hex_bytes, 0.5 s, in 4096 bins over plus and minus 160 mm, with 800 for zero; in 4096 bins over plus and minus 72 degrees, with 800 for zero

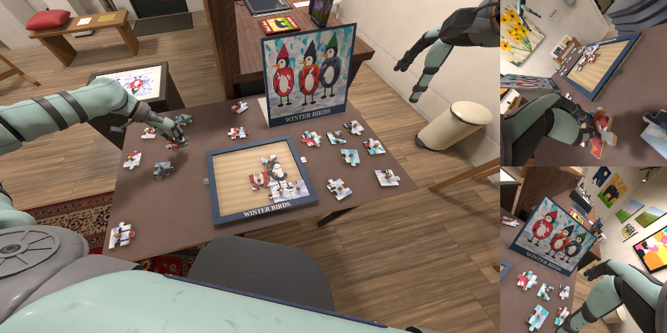R 301 213 310, 0 100 0, 18 0 98, 81, tips 13 -10 103, 18 89 104, 3 90 105. L -287 455 376, -1 100 0, -100 -1 -5, 3, tips 13 -32 104, 20 -46 106, 5 -49 105. Camera 528, -4 87 50, 100 4 0

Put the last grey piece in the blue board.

801800800800800800000800800800800800800800800800A5820C8117ED8044C1FFF800800800800800800800800800
